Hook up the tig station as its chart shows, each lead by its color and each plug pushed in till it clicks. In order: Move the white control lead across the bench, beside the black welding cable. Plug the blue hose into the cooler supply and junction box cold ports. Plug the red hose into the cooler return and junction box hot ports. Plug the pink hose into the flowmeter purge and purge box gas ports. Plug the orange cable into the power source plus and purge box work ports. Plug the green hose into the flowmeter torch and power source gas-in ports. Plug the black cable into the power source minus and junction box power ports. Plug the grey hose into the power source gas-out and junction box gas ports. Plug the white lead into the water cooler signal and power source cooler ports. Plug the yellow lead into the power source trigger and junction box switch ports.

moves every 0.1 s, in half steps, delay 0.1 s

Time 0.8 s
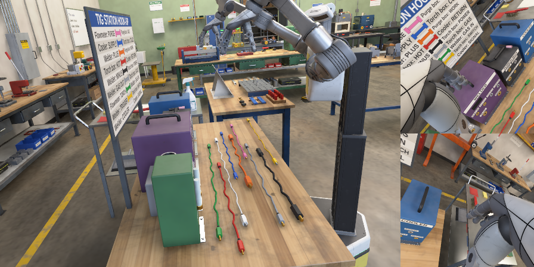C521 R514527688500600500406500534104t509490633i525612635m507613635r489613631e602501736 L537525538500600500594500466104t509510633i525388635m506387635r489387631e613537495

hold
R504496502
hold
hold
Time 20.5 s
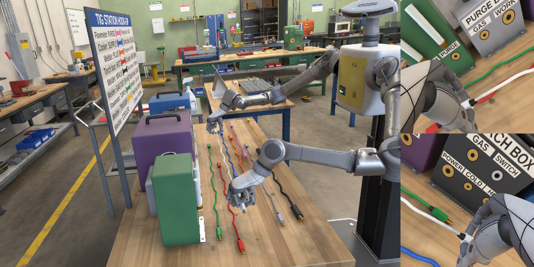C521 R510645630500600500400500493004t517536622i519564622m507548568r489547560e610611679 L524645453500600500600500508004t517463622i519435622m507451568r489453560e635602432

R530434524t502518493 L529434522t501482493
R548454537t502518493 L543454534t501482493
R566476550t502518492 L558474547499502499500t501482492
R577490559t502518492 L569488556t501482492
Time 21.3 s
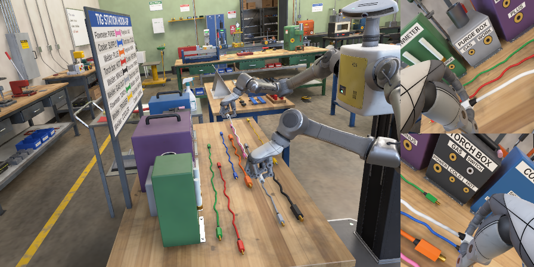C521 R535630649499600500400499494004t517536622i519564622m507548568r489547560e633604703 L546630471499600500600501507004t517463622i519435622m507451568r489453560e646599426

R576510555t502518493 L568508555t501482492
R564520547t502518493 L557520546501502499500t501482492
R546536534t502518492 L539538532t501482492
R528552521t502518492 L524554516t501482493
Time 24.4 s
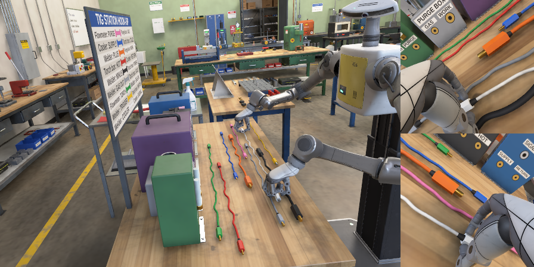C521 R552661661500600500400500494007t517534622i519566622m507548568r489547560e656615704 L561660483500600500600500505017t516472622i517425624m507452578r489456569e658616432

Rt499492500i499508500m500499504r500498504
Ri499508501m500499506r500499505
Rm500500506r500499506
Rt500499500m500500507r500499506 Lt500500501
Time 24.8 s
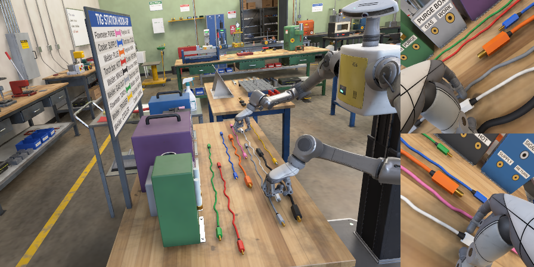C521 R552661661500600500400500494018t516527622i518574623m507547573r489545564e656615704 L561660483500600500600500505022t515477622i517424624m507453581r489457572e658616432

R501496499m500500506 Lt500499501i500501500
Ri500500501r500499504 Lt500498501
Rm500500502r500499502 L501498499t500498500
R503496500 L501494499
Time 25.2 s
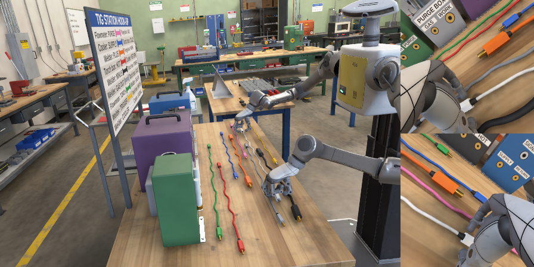C521 R552660661500600500400500494019t516526622i518575623m507547579r489544571e656615704 L561660483500600500600500505021t515476623i517424624m507453581r489457572e658616432

R503488500 L503488500t500498500
R503478500 L503480500t500498500
R501464499 L500464500
R501448499t500502500i500498500 L500448500t500498500i500502500
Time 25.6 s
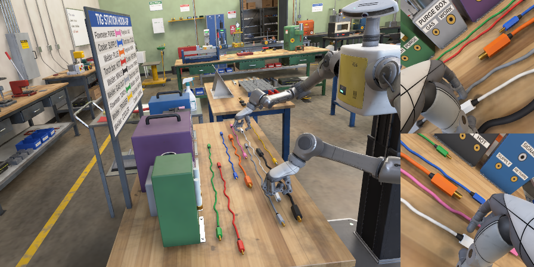C521 R552657661500600500400500494018t516526622i518575624m507547580r489544571e655612706 L561657483500600500600500505019t516474623i517425624m507453581r489457572e658614431

R501430499t500503500i500497499 L503428500t500496499i500504499m500500499r500500499
R503412500t500509498i501490497m500500497r500500498 L503414500t501491497i502509497m500500497r500500497
R503400500t500501500i500498500m499500500r500500501 L503400500t500497499i500502499m500500499r500500499
R501396501i500503501m500500501r500500501 L501396501t500502501i500498501m500500501r500500501
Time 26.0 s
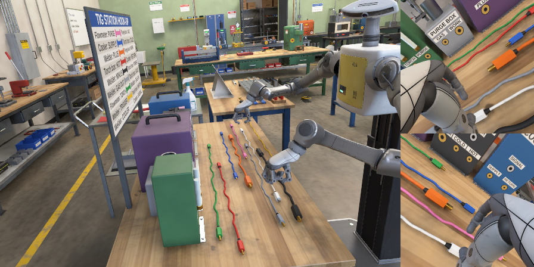C521 R552641661500600500400500494009t517532621i518568622m507547578r489544570e652604710 L561641484500600500600500505009t517467621i518431622m507453578r489457570e653606427

R497396500500500500500 L498396504i499496502
R494402500 L493404510499498499500
R482422501 L479422522t500501500e436462505
R467442503 L466444537t500501500
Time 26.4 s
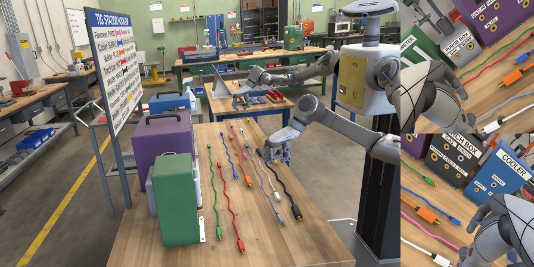C521 R551620661499600500400499494015t516529622i518573623m507547580r489543571e645593713 L560620485500600499600500506014t516471622i518427624m507453580r489457571e643597426

R452468504 L450468555
R440486504 L438486569
R435496504501500501500 L431496576501498501500
R435500504 L430500577
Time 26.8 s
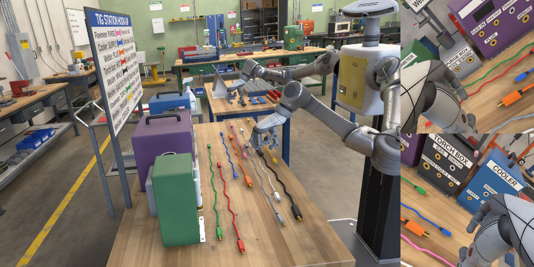C521 R539614662501600500400501494015t516529622i518573624m507547580r489543571e634591709 L548614498501600499600499506015t516472622i518427624m507453580r489457571e624598438

R435502504 L431502578
R436506505 L434506576
R446520504 L443520565
R456536503 L453538552
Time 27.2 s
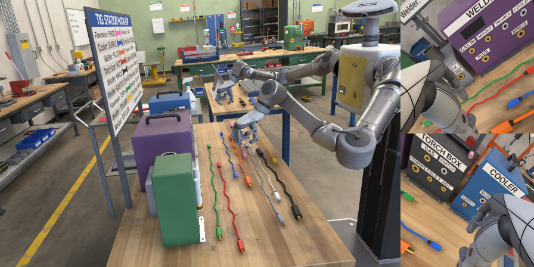C521 R525616664501600500400501494015t516529622i518573624m507547580r489543571e625592703 L533616515501600500600499507015t516472622i518427624m507453580r489457571e608599453

R470556500 L469560537500498503500
R483576499 L484574521
R496580498 L494580505e517536509
R501574499 L501576499e521532502
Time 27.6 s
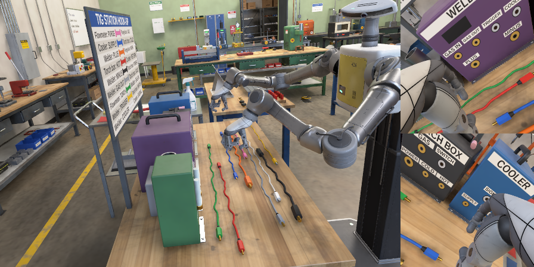C521 R518629664501600500400501494015t516529622i518573624m507547580r489543571e624599700 L526629522501600499600499508015t516472622i518427624m507453580r489457571e608606460

R504558499 L504558496
R504536499 L504538496
R503516497 L503518497
hold
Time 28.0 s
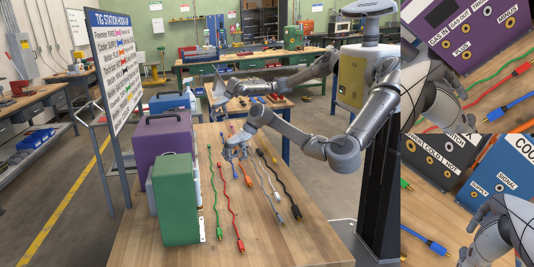C521 R518639664500600500400500494015t516529622i518573624m507547580r489543571e626604698 L526640522500600499600500508015t516472622i518427624m507453580r489457571e610609460

hold
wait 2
L503500497
L503500494
R503498500500498500500
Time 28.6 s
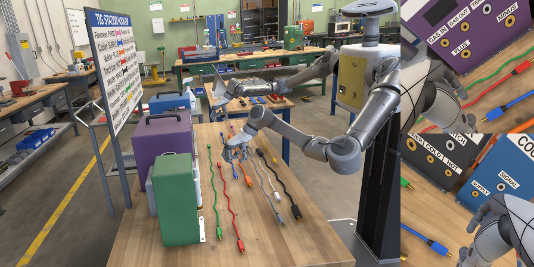C521 R518640664500600500400500494015t516529622i518573624m507547580r489543571e626604698 L526641522500600499600500508015t516472622i518427624m507453580r489457571e611610459

hold
hold
R502500496 L503500500t500499500i500501500
R503514489500502500500t500501500i500499500 L501514507
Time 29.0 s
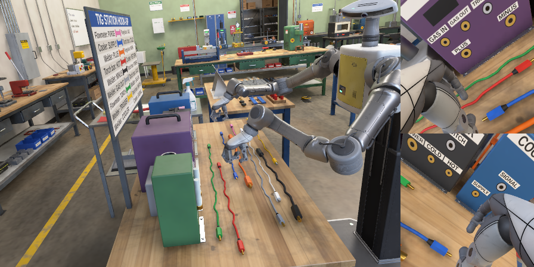C521 R518640664500600500400500494015t516529622i518573624m507547580r489543571e626604698 L526641522500600499600500508015t516472622i518427624m507453580r489457571e611610459

R503532480t500505499i500494498m500500498r500500498 L499532517500502500500
R504554472500502500500t500501500i500499500m499500500r500500499 L499552528
R505568465500502500500m500500501r500500501 L499566534501504501500
R505568470t500498501r500500501 L500566530
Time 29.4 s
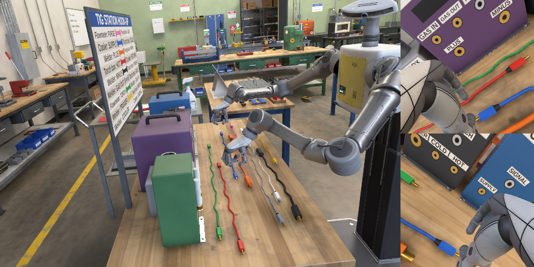C521 R519647661500600500400500495010t517532621i518570623m507547579r489544570e626608695 L526647525500600499600500507014t516471622i518428624m507453580r489457571e611613463

R505554482t500501500i500499500 L501554516t500498500i500502500
R505536490t501504500i500495500 L503538506t501495500i501505500
R504524496t501505500 L503524500t501495500i501505500
R503512497t501504500i501495500 L503512500t501495500i501505500e499500501
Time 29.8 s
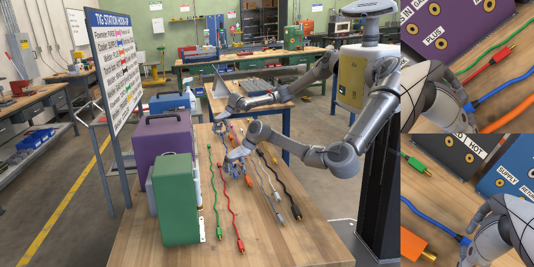C521 R519660656500600500400500495010t517532622i518570623m507547580r489543571e627615691 L525660530500600500600500505011t516469622i518430624m507453580r489457571e613619467

R501506499t501504500i501496500 L501508499t501494500i500505500
R501506499500502500500t500501500i500500501 Li500505500
Rt501507498i501494498m500500498r500500498 Lt501498499i500501500
Rt501514495i502488494m500500496r500500497 Lt501490496i501508496m500500499r500500499
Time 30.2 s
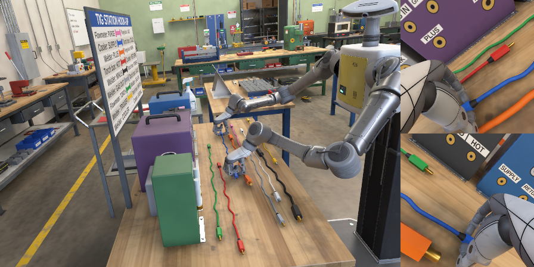C521 R519661656499600500400499496005t517535622i519567623m507547580r489544571e627616690 L526661530500600500600500505006t517467623i518435624m507453580r489457571e613619467

R503504500t502519493i503483492r500500497 Lt502482494i503515493m500500496r500500497
R503502500t502517493m500500497r500500497 L501504499500500500500t503477492i504519490
R503496500t502517494m500500497r500500497 L501498499t502478492m500500497r500500497
R501482499t501517494m500500497r500500497 L501484499t502478492m500500497r500500497
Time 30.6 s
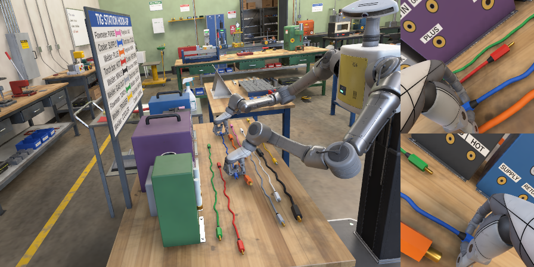C521 R519661656500600500400500496003t518537621i519566622m507547576r489544567e627616690 L526661530500600500600500505004t517466623i519438623m507453576r489457568e613618467

R501468499t501517494m500500497r500501497 L501470499t502478491m500500497r500500497
R503462500t501517493m500500497r500501497 L501466499t502478491m500500497r500500497
R504468499t501517493m500500497r500501497 L504470499t502478491m500500497r500499497
R504480499t501517493m500500497r500501497 L503482497t502479491m500500497r500499497
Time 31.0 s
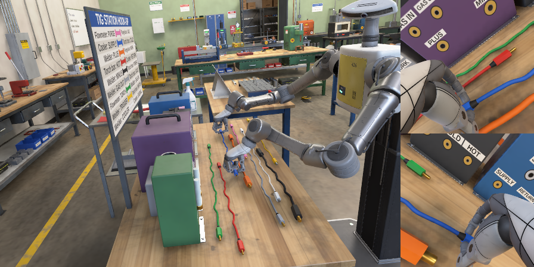C521 R519656656500600500400500496003t518537622i519566623m507547571r489545563e626613692 L525656530500600500600500505004t517465623i519438623m507453572r489456564e612617466

R501492499t501517493m500501497 L501492499t502479491m500500497r500499497
Rt502517493r500501499 Lt502479491m500499497r500499498
Rt502517493m500501499r500501499 Lt502479491r500499499
Rt502517493 Lt502479491m500499499r500498499
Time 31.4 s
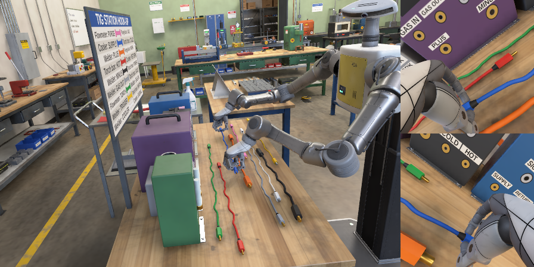C521 R519654656500600500400500496003t518537622i519566623m507548568r489546561e626613692 L525654530500600500600500505004t517465623i519438623m507452569r489455561e612616466

R503494500500498500500t502517493 L504496499t502479491
R503486497500496500500t502517493 L503488500500504500500t502479491
R502476496501490501500t502517493 L501478501500510500500t502479491
R502460493501482501500t502517493e490470515 L501460504499518501500t502479491
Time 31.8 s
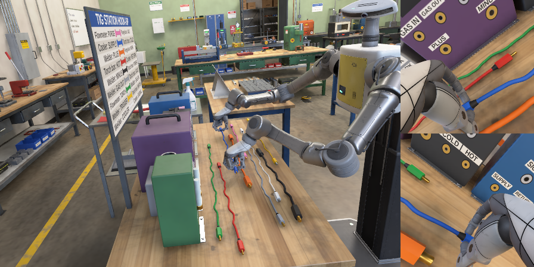C521 R519653656500600500400500494003t518537621i519566623m507548568r489546560e626612693 L526653530500600500600500503004t517465623i519438623m507451568r489453560e611615465

R503444489501476501500t502517493e487458521 L501444507499524501500t502479491
R505430487503472503500t502517493 L503430509497530503500t502479491
R505422485503466503500t502517493 L504424513497536503500t502479491
R508426479501464504500t502517493 L505428517497538503500t502479491
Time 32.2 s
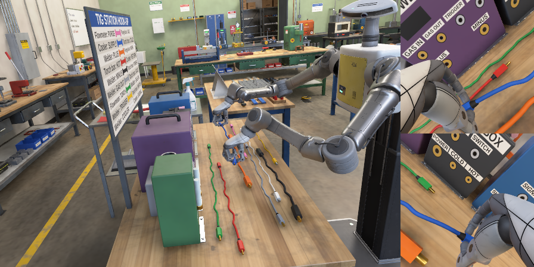C521 R519641654498600502403498475003t518537621i519566623m507548568r489546560e624602698 L526641532498600498599502484004t517465623i519438623m507451568r489453560e607607461

R511436473501464504500t502517493 L506438521500538503500t502479491e479452484
R514450468503464503500t502517493 L509450524500536503500t502479491
R517458460503462503500t502517493 L512460530497536503500t502479491
R520468457501462501500t502517493 L514468536497538503500t502479491
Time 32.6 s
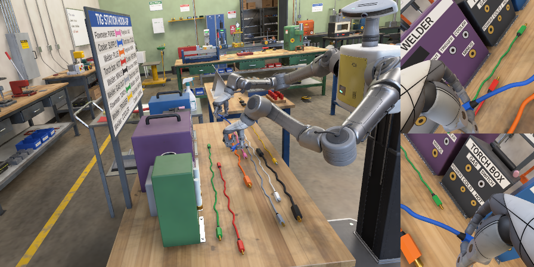C521 R521628648494600504414496450003t518537621i519566623m507548568r489546560e622594701 L527628537495600497590504457004t517465623i519438622m507451568r489453560e604598458

R521472455501464501500t502517493 L514474539499538501500t502479491
R523474454503464503500t502517493 L516476537499536501500t502479491
R523474454503464503500 L516474537497536503500t502479491
R523476454501464501500 L517474539498538504500t502479491
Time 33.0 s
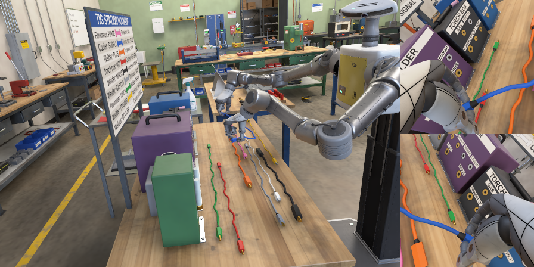C521 R525623639490599504431496428003t518537621i519566623m507548568r489546560e619591701 L529623546492600496574504433004t517465623i519438622m507451568r489453560e600593459

R521476453501464501500 L517476539500538503500t502479491
R521474453503464503500 L516476537499536501500t502479491
R521474455503464503500 L514474536497536503500t502479491
R521476455503464503500 L516474537497536503500t502479492
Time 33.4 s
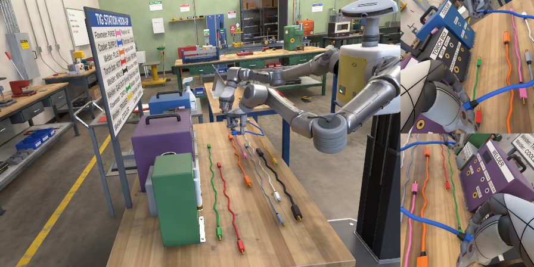C521 R529618629487599503453497412003t518537621i519566623m507548568r489546560e615588699 L532618554488599497553503415004t517465623i519438622m507451568r489453560e596587462

R520474454503464503500 L516474537499536501500t502479492
R523474454501464501500 L516474537497538503500t502479491
R521476455501464501500 L516476537497536503500t502478491
R520478460501468501500 L515478533499532501500t503478491i503516492
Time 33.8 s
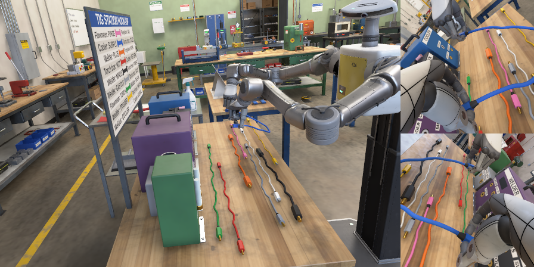C521 R532614620485599502476498403003t518537621i519566623m507548568r489546560e611586696 L535613562485599498530502405004t517465623i519438622m507451568r489453560e593583466

R517482465501474501500 L512480527499528501500t503478491
R512484475501482501500 L509486519499520501500t503479491
R509490483501488501500 L508490512500512500500t502479491
R505494490500494500500 L505494506500506500500t503479491
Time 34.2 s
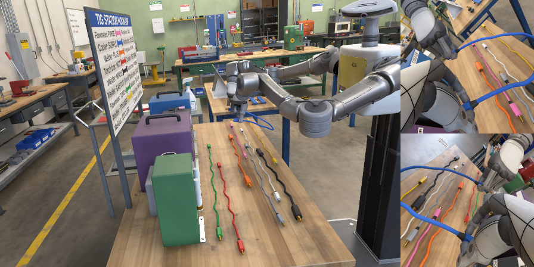C521 R535610613482598500497499400003t518537621i519566623m507548568r489546560e606584692 L537610569483599499509501400004t517465623i519438622m507451568r489453560e589579471

Lt503479491
Lt503479491
Lt503478491
Lt503478491
Lt503479491
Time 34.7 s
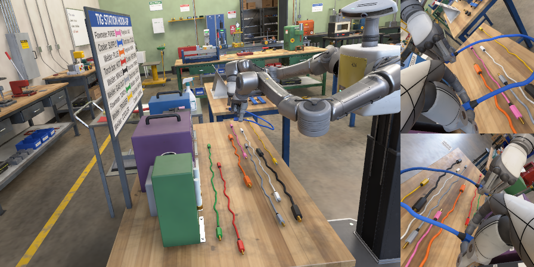C521 R536610612483599499498499400003t518537621i519566623m507548568r489546560e605584692 L537609569483599500507501400004t517465623i519438622m507451568r489453560e589579471

R504498499 Lt503479491
R506498497 Lt503479491
Lt503478491
Lt503478491
Lt503478491
Lt503479491
Lt503479491 B501497500
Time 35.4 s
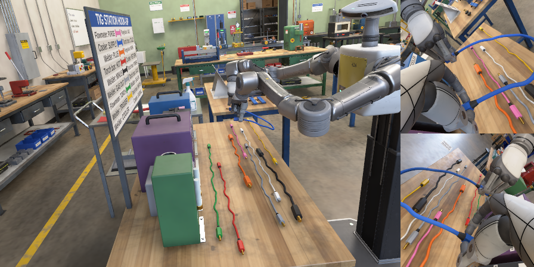C521 R536610612483599499498499400003t518537621i519566623m507548568r489546560e606584692 L537609569483599500507501400004t517465623i519438622m507451568r489453560e589579471

Lt503478491 B505488501
Lt503478491 B511476501
L498500507t503478491 B517464501
Lt503478491 B521455502
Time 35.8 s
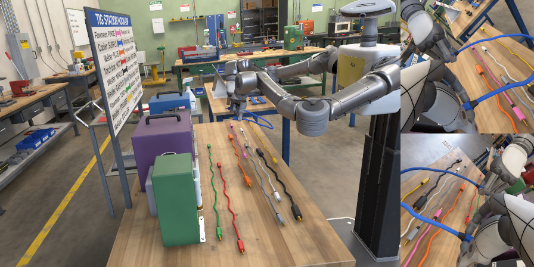C521 R533609617483598500499500400003t518537621i519566623m507548568r489546560e601584701 L534609574483599500507501400004t517465623i519438622m507451568r489453560e584579480

Lt503478491 B524448502
Lt503478491 B525445502
Lt503478491 B525446502
Lt503478491 B523450502
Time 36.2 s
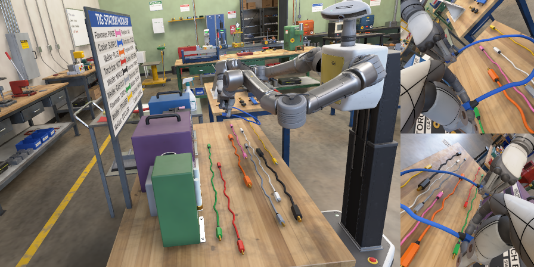C521 R522610637483599499499499400003t518537621i519566623m507548568r489546560e591584717 L524610595483599499508501400004t517465623i519438622m507451568r489453560e576579497

Lt503478491 B520456501
Lt503478491 B515465501
Lt503478491 B510477501
Lt503478491 B505489500
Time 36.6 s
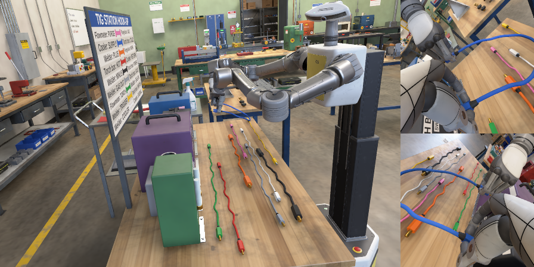C521 R512610656483599499500499400003t518537621i519566623m507548568r489546560e581584736 L514610613483599499508500400004t517465623i519438622m507451568r489453560e568579514

Lt503478491
Lt503478491
Lt503478491
Lt503478491
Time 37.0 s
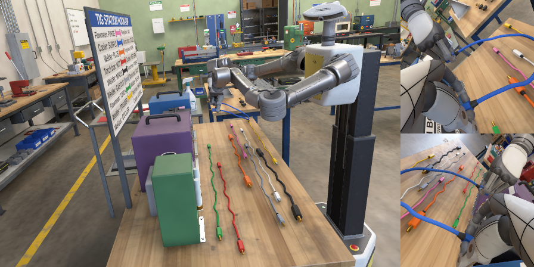C521 R512609657483598499500499400003t518537621i519566623m507548568r489546560e580584738 L514609614483599500508501400004t517465623i519438622m507451568r489453560e566579517

R500500506500500500500 Lt503478491
Lt503478491
Lt503478491
Lt503478491
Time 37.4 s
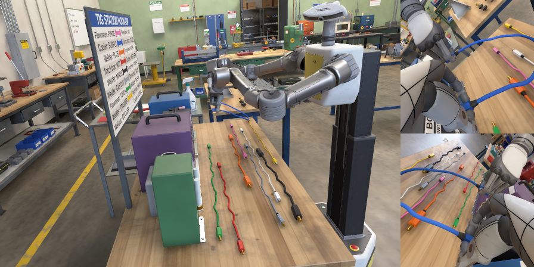C521 R511610658483599499500499400003t518537621i519566623m507548568r489546560e580584739 L513609615483599499508501400004t517465623i519438622m507451568r489453560e566579518

Lt503478491
Lt503478491
Lt503478491
R497508500 L497508500t503478491
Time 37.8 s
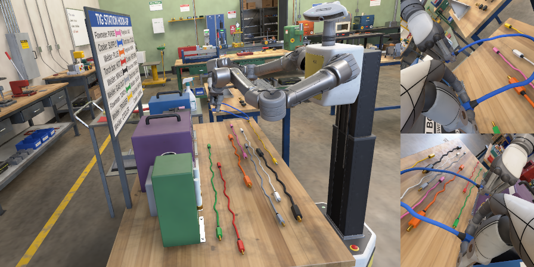C521 R511610658483598499500499400003t518537621i519566623m507548568r489546560e580584738 L513609615483599499508501400004t517465623i519438622m507451568r489453560e566579517

R492520500 L492520500t503478491i503516493
R482538501 L482538501t503478491
R472552502 L473554503t503479491i502516492
R463568504 L465570503
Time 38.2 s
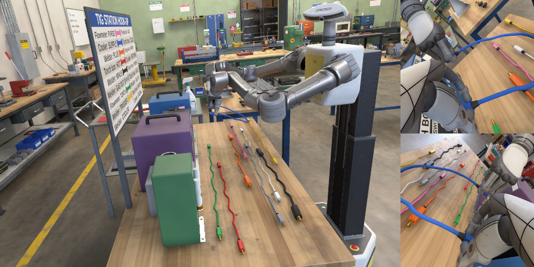C521 R507618658483599499500499400003t518537621i519566623m507548568r489546560e579588736 L509618616484599499508501400002t517463622i524438623m507451568r489453560e566583520

R459580506 L457578504t503480491i498517490
R460582504 L460580504
R462576503 L465574503500500503500
R467566500 L469564502
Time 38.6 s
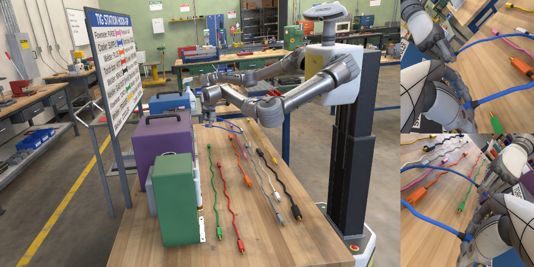C521 R498635660484599499500499400003t518537621i519566623m507548568r489546560e577595730 L500635617484599499508501400002t517463622i522437623m507451568r489453560e566590527

R475556499 L475558499
R480546499 L480546499
R486534497 L486534497
R492520497 L490522498
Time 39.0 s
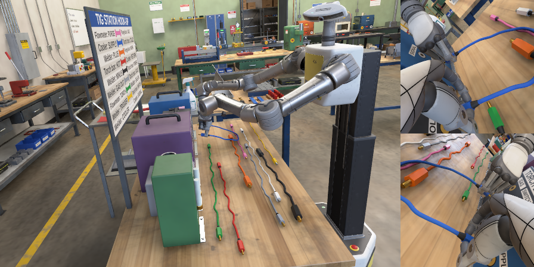C521 R492646660483599499500499400003t518537621i519566623m507548568r489546560e576599725 L494646617483599499508501400002t517463622i522437623m507451568r489453560e566594532

R496512498 L494514497
R499506499
L503500500
hold
